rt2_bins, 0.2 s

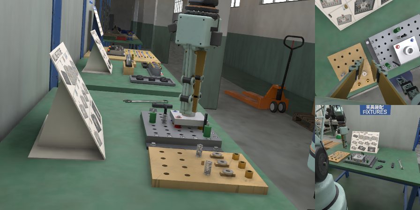R 736 321 139, 0 -2 -100, -54 -84 1, 30. Camera 944 1317 351, -12 -97 -22, -99 10 10

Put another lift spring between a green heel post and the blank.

0 122 164 126 128 129 102 211
